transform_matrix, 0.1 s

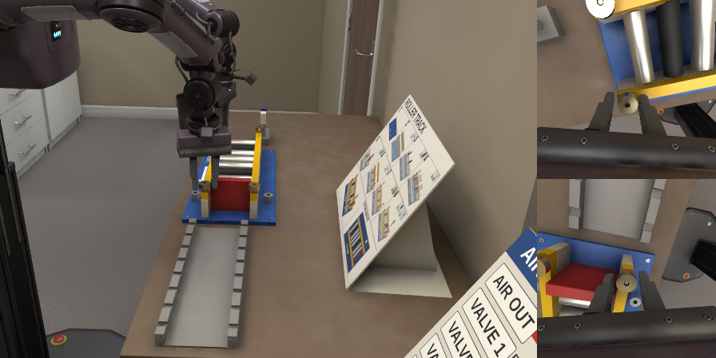R 430 -57 80, -1 0 -100, -96 -28 0, 32. L 431 339 80, 0 0 -100, -31 -95 0, 32. Base. Camera 566 -1103 573, 0 91 -42, 100 1 3
right matrix: 0.282 -0.960 -0.006 0.430 -0.960 -0.282 0.004 -0.057 -0.006 0.005 -1.000 0.080; gripper: 0.032
left matrix: 0.950 -0.313 -0.001 0.431 -0.313 -0.950 0.003 0.339 -0.002 -0.003 -1.000 0.080; gripper: 0.032
base: 0.000 0.000 0.000

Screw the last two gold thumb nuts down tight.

right matrix: 0.279 -0.960 -0.005 0.430 -0.960 -0.279 0.004 -0.057 -0.005 0.004 -1.000 0.080; gripper: 0.000
left matrix: 0.949 -0.314 -0.001 0.431 -0.314 -0.949 0.003 0.340 -0.002 -0.003 -1.000 0.080; gripper: 0.000
